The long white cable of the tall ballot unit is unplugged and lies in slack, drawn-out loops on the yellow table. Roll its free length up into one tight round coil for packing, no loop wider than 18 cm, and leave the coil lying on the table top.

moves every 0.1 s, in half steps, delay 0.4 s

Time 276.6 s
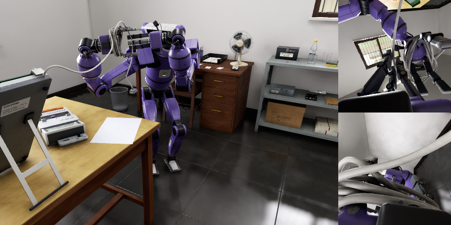C524 R458538560599487492512599491101e390614613 L449542582401512509491500400005e523608616

L485542489501500507500
L494552487500500506500
L495562486500500506500
L495570486498500507500
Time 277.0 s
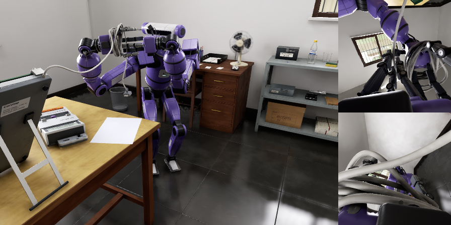C524 R458538560599487492512599491101e389614613 L442547582401508509492503400005e518612619

L495570486497500508500
L496546490
L499516496499500501500
hold
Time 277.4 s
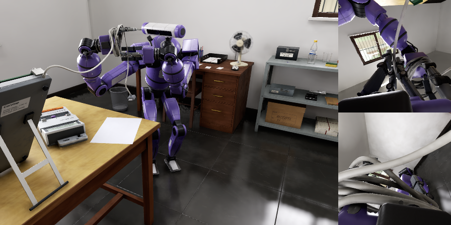C524 R458538560599487492512599491101e390614614 L440559578400502508492502400005e516622624

hold
hold
hold
hold
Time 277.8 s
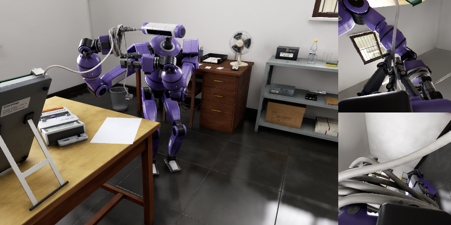C524 R458538560599487492512599490101e390614613 L440567577400499508492500400005e516628628

hold
hold
hold
hold
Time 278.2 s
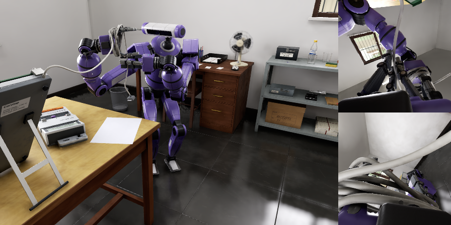C524 R458538560599487492512599491101e390614613 L440567577400499508492500400005e516628628

hold
hold
hold
hold
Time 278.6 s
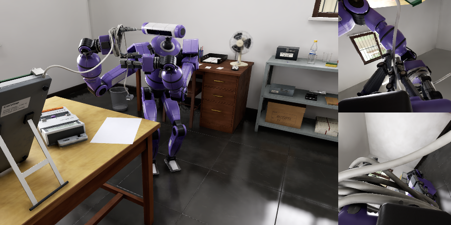C524 R458538560599487492512599491101e390614613 L440566577400500508492500400005e516628628

hold
hold
hold
hold
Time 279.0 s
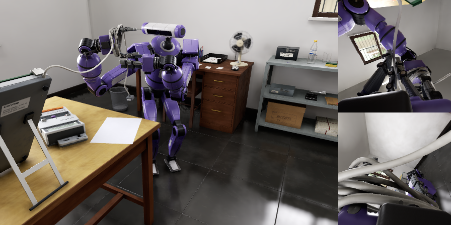C524 R458538560599487492512599491101e390614613 L440566577400500508492500400005e516628628

hold
hold
hold
hold
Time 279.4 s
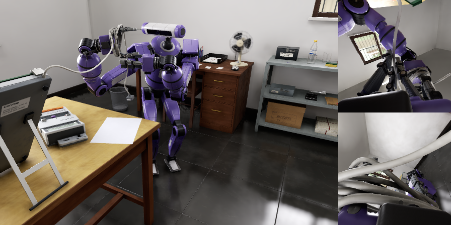C524 R458538560599487492512599491101e390614613 L440566577400500508492500400005e516628628

hold
hold
hold
hold
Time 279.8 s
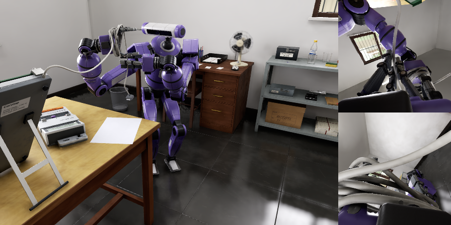C524 R458538560599487492512599491101e390614613 L440566577400500508492500400005e516628628

hold
hold
hold
hold
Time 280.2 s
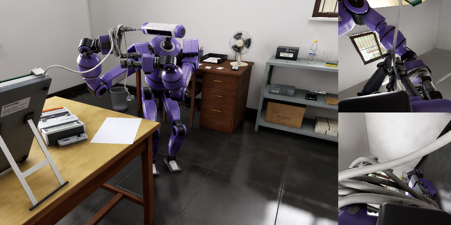C524 R458538560599487492512599491101e390614613 L440566577400500508492500400005e516628628

hold
hold
hold
hold
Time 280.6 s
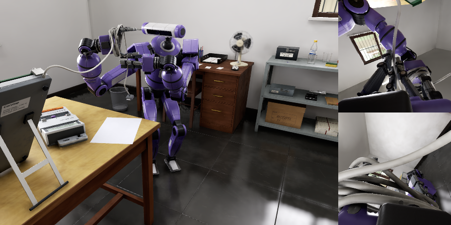C524 R458538560599487492512599491101e390614613 L440566577400500508492500400005e516628628

hold
hold
hold
hold
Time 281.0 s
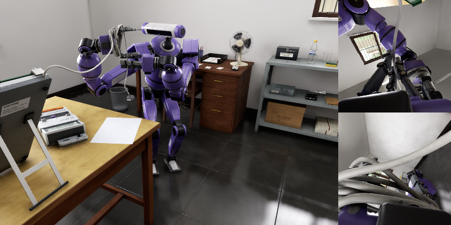C524 R458538560599487492512599491101e390614613 L440566577400500508492500400005e516628628

hold
hold
hold
L502528493499500499500
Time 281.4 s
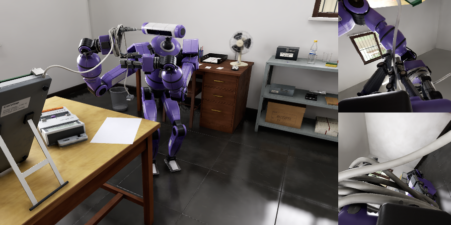C524 R458538560599487492512599491101e390614613 L440566577400500508492500400005e516628628

L505554485496500496500
L508570479493500495500
L508574479490502498500
L508578479489502499500
